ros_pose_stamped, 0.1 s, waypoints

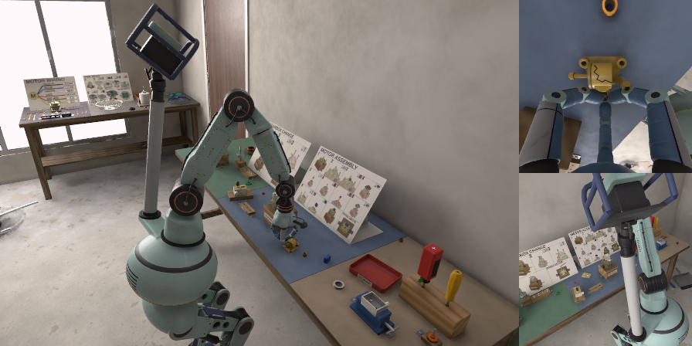R 277 -182 20, 1 0 -100, -96 27 -1, 10, tips 0 -13 133, 12 7 133, -11 6 133. Base. Camera -481 -1025 865, 54 72 -43, 80 -60 1
pose: {position: {x: 0.2772, y: -0.1819, z: 0.0203}, orientation: {x: -0.605, y: 0.796, z: -0.002, w: 0.004}}
gripper: {position: 0.0102}
thumb: {thumb_x: 0.0000, thumb_y: -0.0130, thumb_z: 0.1330}
index: {index_x: 0.0117, index_y: 0.0067, index_z: 0.1327}
middle: {middle_x: -0.0113, middle_y: 0.0061, middle_z: 0.1330}
base: {forward: 0.0000, left: 0.0000, turn_left: 0.000}

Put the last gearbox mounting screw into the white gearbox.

gripper: {position: 0.0084}
thumb: {thumb_x: 0.0000, thumb_y: -0.0105, thumb_z: 0.1331}
index: {index_x: 0.0091, index_y: 0.0052, index_z: 0.1327}
middle: {middle_x: -0.0087, middle_y: 0.0051, middle_z: 0.1330}
base: {forward: -0.0001, left: 0.0004, turn_left: 0.000}
